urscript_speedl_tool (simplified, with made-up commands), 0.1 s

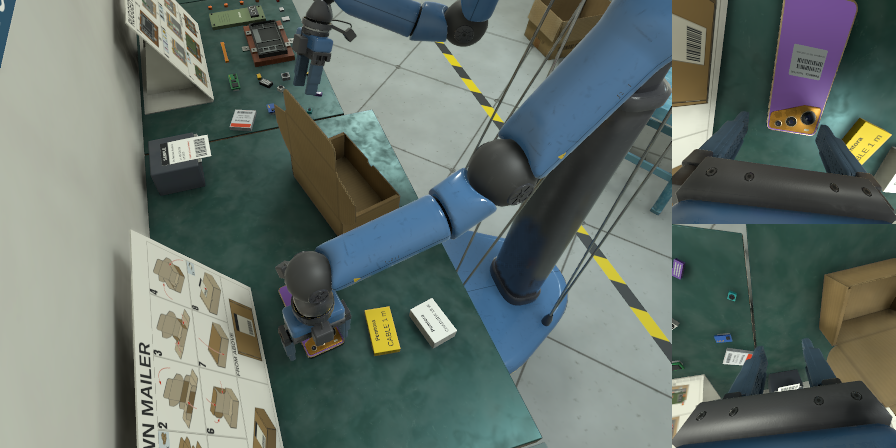R -87 726 979, -23 91 -34, 52 -17 -83, 50. L -49 835 368, 0 100 0, 91 0 42, 94. Base. Camera 870, -1 80 61, 100 2 0

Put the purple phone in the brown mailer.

right: speedl(in_tool([0.000, 0.000, 0.000, 0.00, 0.00, 0.00]), a=5)
right: rq_move(120)
left: speedl(in_tool([0.121, 0.028, 0.008, 0.00, 0.00, 0.00]), a=5)
left: rq_move(0)
set_base([0.000, 0.000, 0.00])
